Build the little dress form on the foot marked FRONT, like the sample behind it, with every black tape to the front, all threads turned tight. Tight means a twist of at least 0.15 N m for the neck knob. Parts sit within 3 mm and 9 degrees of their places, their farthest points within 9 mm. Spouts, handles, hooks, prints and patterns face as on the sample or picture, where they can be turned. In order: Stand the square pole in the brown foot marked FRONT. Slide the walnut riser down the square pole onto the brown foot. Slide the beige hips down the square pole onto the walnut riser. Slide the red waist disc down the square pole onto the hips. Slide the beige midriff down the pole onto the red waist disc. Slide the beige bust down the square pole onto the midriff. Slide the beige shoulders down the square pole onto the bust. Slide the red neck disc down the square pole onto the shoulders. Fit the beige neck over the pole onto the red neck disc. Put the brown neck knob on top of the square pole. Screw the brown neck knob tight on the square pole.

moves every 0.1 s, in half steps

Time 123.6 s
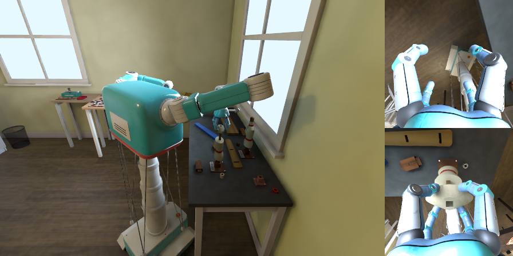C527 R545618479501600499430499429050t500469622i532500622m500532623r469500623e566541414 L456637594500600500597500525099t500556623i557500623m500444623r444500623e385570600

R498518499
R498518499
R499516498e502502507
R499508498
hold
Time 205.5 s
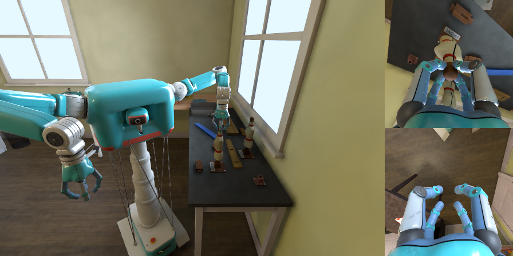C527 R419611352500600500557500418034t500476623i524500623m500523623r476500623e350539364 L545619479500600500405500532019t500518622i514500621m500486622r482500623e549554551

L498502501500564500500t500480488i474501482m500526482
L499500504500526500500
hold
hold
L500500500500486500500
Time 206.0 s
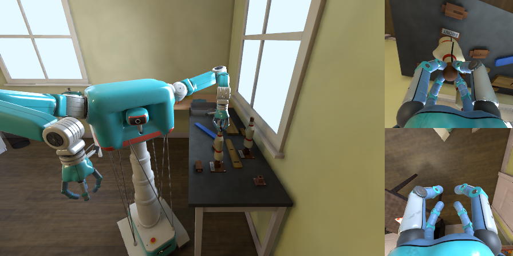C527 R419611352500600500557500418034t500476623i524500623m500523623r476500623e350539364 L545619479500600500413500549018t500517622i514500622m500486622r483500622e549554551

L501500496500474500500
L501498496500482500500
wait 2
Lt500482490i477501485m499524485r527501483
Li477501485m499524485r527501483
Li477501485m499524485r527501483
Lt500486493i482501489m499519489r521501488
Lt500495498i493500497m500507497r508500497
L499496502t500501500i501500500m500499500r499500500
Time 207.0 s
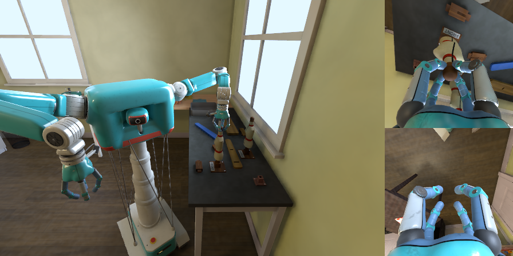C527 R419611352500600500557500418034t500476623i524500623m500523623r476500623e350539364 L545619479500600500408500538019t500518622i515500622m500486622r483500623e550555550

Lt500502500i502500500m500498500r498500500
Lt500503500i503500500m500497500r497500500
Lt500503500i503500500m500497500r497500500
hold
Lt500501500i504500500m500495500r497500500
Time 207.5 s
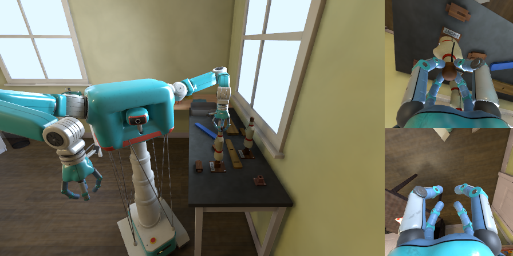C527 R419611352500600500557500418034t500476623i524500623m500523623r476500623e350539364 L545619479500600500408500538028t500522622i519500622m500481623r478500623e550555550

Lt500501500i505500500m500495500
Li504500501r498500500
Lt500502501i503500501m500497501
L500492500t500505501i506500501m500494501r495500500
L499470502t500513500i513500500m500486500r487500500
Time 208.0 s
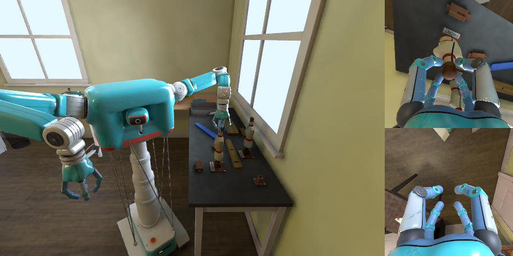C527 R419611352500600500557500418034t500476623i524500623m500523623r476500623e350539364 L545618479500600500408500538038t500526623i526500623m500474623r474500623e550555550

L502446499t500512500
L518434488i509500500m500491500
L540438476
L564456464
L577474456500498500500e531538449
